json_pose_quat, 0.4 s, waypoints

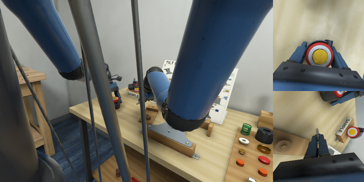R 571 91 76, 45 42 -79, 53 59 61, 9. L 564 254 27, -9 -44 -89, -98 18 1, 66. Base. Camera -140 -174 407, 87 36 -34, 39 -92 2
{"right": {"position": [0.571, 0.091, 0.076], "rotation": [0.139, 0.346, 0.881, 0.291], "gripper": 0.009}, "left": {"position": [0.564, 0.254, 0.027], "rotation": [0.179, 0.625, -0.746, 0.145], "gripper": 0.066}, "base": [0.000, 0.000, 0.000]}

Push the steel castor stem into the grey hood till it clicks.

{"right": {"position": [0.550, 0.114, 0.066], "rotation": [0.002, 0.498, 0.787, 0.364], "gripper": 0.000}, "left": {"position": [0.563, 0.254, 0.026], "rotation": [0.180, 0.627, -0.743, 0.150], "gripper": 0.056}, "base": [0.000, 0.001, 0.000]}
